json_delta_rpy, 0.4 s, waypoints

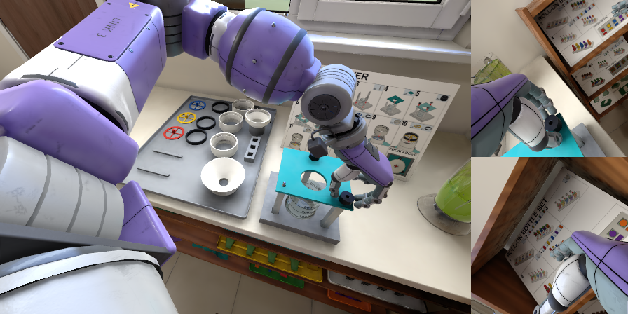R 264 -315 94, 98 21 0, 21 -98 0, 96, tips 15 -12 123, 21 106 124, 4 106 125, -13 107 122. L 458 69 166, 0 0 -100, -46 89 0, 29, tips 15 -25 125, 24 -69 126, 7 -69 125, -10 -40 66. Base. Head 50 46. Camera 149 61 499, 45 53 -72, 76 -65 0

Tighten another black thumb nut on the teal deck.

{"right": {"position": {"x": 0.7, "y": 0.6, "z": -0.3}, "rotation": {"roll": -0.5, "pitch": 0.2, "yaw": 0.4}, "thumb": {"thumb_x": 0.0, "thumb_y": 0.1, "thumb_z": 0.0}, "index": {"index_x": 0.0, "index_y": -0.1, "index_z": 0.0}, "middle": {"middle_x": 0.0, "middle_y": -0.1, "middle_z": 0.0}, "ring": {"ring_x": 0.0, "ring_y": -0.1, "ring_z": 0.0}}, "left": {"position": {"x": 0.5, "y": -0.4, "z": 0.3}, "rotation": {"roll": -0.3, "pitch": 0.0, "yaw": 36.2}, "thumb": {"thumb_x": 0.1, "thumb_y": 0.2, "thumb_z": 0.0}, "index": {"index_x": 0.0, "index_y": 0.4, "index_z": 0.0}, "middle": {"middle_x": 0.0, "middle_y": -0.1, "middle_z": 0.0}, "ring": {"ring_x": 0.0, "ring_y": 0.1, "ring_z": 0.3}}, "base": {"forward": -0.3, "left": -0.1, "turn_left": 0.0}}
